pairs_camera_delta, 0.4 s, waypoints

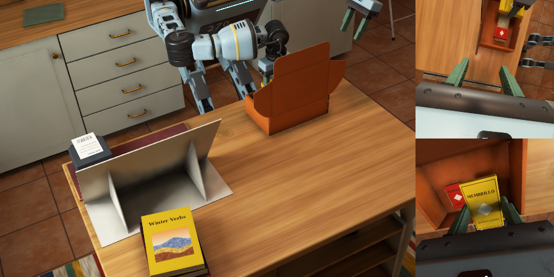R 235 -178 1818, 7 76 64, -89 34 -30, 57. L 470 -350 1724, -30 84 46, -44 -55 71, 61. Base. Camera 1163, -9 -76 -64

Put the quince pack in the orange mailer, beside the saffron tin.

R: position x=+1 y=+17 z=+15 rotation rx=-0.2 ry=+0.2 rz=-0.3 grip=-9 | L: position x=+0 y=+0 z=+0 | base forward=+0 left=+0 turn_left=+0.0
